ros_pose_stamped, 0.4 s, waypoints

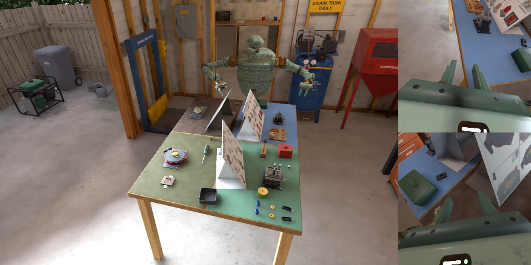R 429 -253 139, 54 60 -59, 75 -66 1, 60. L 324 465 129, 76 -28 -58, -35 -94 0, 38. Base. Camera 2567 91 1150, -79 -24 -56, -26 97 -5
right_pose: {position: {x: 0.4292, y: -0.2528, z: 0.1387}, orientation: {x: -0.811, y: -0.369, z: -0.416, w: 0.182}}
right_gripper: {position: 0.0596}
left_pose: {position: {x: 0.3236, y: 0.4647, z: 0.1291}, orientation: {x: 0.876, y: -0.157, z: 0.450, w: 0.081}}
left_gripper: {position: 0.0378}
base: {forward: 0.0000, left: 0.0000, turn_left: 0.000}

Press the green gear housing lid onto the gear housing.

right_pose: {position: {x: 0.3907, y: -0.1062, z: 0.1290}, orientation: {x: -0.728, y: -0.515, z: -0.372, w: 0.257}}
left_pose: {position: {x: 0.3236, y: 0.4648, z: 0.1289}, orientation: {x: 0.876, y: -0.157, z: 0.450, w: 0.081}}
base: {forward: 0.0000, left: 0.0002, turn_left: 0.000}
